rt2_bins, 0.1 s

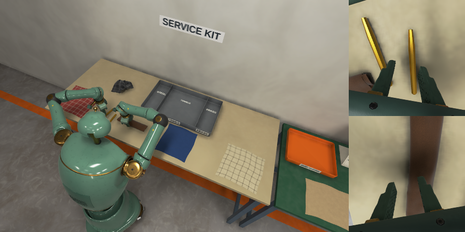R 475 18 69, 15 1 -99, 96 24 15, 36. L 475 243 74, 0 0 -100, 48 88 0, 39. Base. Camera -242 -561 1287, 59 19 -78, 38 -92 7

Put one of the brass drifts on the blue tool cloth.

0 126 127 132 126 134 137 171 132 129 125 128 128 138 169 128 128 128
